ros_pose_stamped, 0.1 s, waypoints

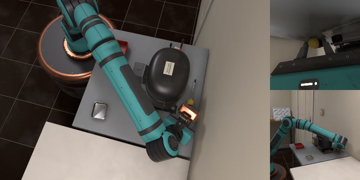R 895 -144 19, 7 76 -65, -100 3 -6, 47. Camera 876 -419 864, -24 27 -93, 79 61 -3
pose: {position: {x: 0.8946, y: -0.1439, z: 0.0187}, orientation: {x: -0.640, y: 0.644, z: 0.270, w: 0.320}}
gripper: {position: 0.0474}

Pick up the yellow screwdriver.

pose: {position: {x: 0.8943, y: -0.1442, z: 0.0195}, orientation: {x: -0.640, y: 0.644, z: 0.270, w: 0.320}}
gripper: {position: 0.0443}
